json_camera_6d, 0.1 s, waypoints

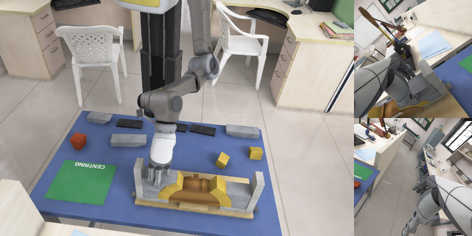R -659 -441 924, -4 75 66, -39 60 -70, 104, tips 9 -10 133, 25 112 135, 7 113 135, -11 113 131. L -61 180 801, -3 76 65, 10 -65 76, 43, tips 14 -20 134, 26 -79 136, 7 -80 135, -11 -47 60. Base. Camera 799, 4 -75 -66
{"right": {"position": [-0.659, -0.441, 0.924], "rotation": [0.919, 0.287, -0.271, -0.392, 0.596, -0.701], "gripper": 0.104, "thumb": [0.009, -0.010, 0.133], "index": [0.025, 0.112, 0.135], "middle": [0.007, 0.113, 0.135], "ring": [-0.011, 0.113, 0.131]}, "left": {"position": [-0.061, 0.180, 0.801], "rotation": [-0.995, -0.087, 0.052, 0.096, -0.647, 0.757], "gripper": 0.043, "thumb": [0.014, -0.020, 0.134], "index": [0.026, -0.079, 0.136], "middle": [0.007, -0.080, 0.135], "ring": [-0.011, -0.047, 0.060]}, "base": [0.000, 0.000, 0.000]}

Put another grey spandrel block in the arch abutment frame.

{"right": {"position": [-0.659, -0.441, 0.924], "rotation": [0.919, 0.287, -0.270, -0.392, 0.596, -0.701], "gripper": 0.104, "thumb": [0.009, -0.010, 0.133], "index": [0.025, 0.112, 0.135], "middle": [0.007, 0.113, 0.135], "ring": [-0.011, 0.113, 0.131]}, "left": {"position": [-0.061, 0.179, 0.800], "rotation": [-0.995, -0.087, 0.052, 0.096, -0.647, 0.757], "gripper": 0.053, "thumb": [0.013, -0.015, 0.134], "index": [0.026, -0.086, 0.136], "middle": [0.007, -0.086, 0.136], "ring": [-0.011, -0.046, 0.062]}, "base": [0.000, 0.000, 0.000]}
